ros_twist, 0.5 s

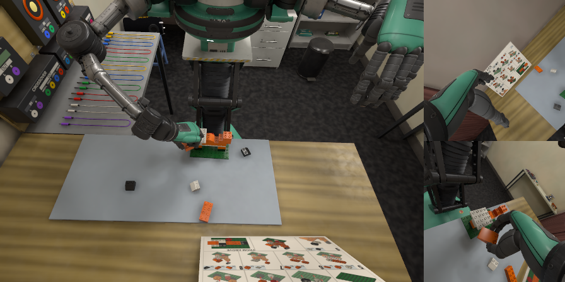R 421 -91 146, 2 0 -100, -52 85 -1, 26, tips 15 25 124, 24 66 125, 7 66 125, -10 42 56, -22 42 51. L 458 261 486, 0 0 -100, -97 25 0, 96, tips 15 12 123, 21 -106 124, 4 -106 125, -13 -107 122, -28 -104 102. Base. Camera 773 -18 739, -53 1 -85, -3 100 3

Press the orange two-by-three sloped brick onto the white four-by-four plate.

right_twist: {linear: {x: -0.050, y: 0.011, z: 0.015}, angular: {x: 0.00, y: 0.01, z: 0.72}}
right_gripper: {position: 0.011}
right_thumb: {thumb_x: 0.000, thumb_y: 0.000, thumb_z: 0.000}
right_index: {index_x: 0.000, index_y: 0.000, index_z: 0.000}
right_middle: {middle_x: 0.000, middle_y: 0.000, middle_z: 0.000}
right_ring: {ring_x: 0.000, ring_y: 0.000, ring_z: 0.000}
right_little: {little_x: 0.000, little_y: 0.000, little_z: 0.000}
left_twist: {linear: {x: 0.000, y: 0.000, z: 0.000}, angular: {x: 0.00, y: 0.00, z: 0.00}}
left_gripper: {position: 0.096}
left_thumb: {thumb_x: 0.000, thumb_y: 0.000, thumb_z: 0.000}
left_index: {index_x: 0.000, index_y: 0.000, index_z: 0.000}
left_middle: {middle_x: 0.000, middle_y: 0.000, middle_z: 0.000}
left_ring: {ring_x: 0.000, ring_y: 0.000, ring_z: 0.000}
left_little: {little_x: 0.000, little_y: 0.000, little_z: 0.000}
cmd_vel: {linear: {x: 0.000, y: 0.000}, angular: {z: 0.000}}
